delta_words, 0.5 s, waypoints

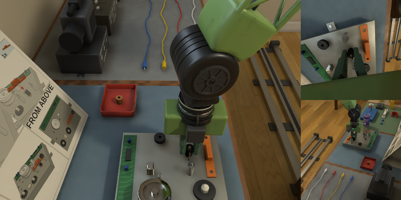R 77 494 330, 0 100 0, 100 0 -3, 17. Base. Camera 540, -1 71 70, 100 1 0

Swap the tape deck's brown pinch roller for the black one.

R up 18 tipaway 0 open 10 B500500500
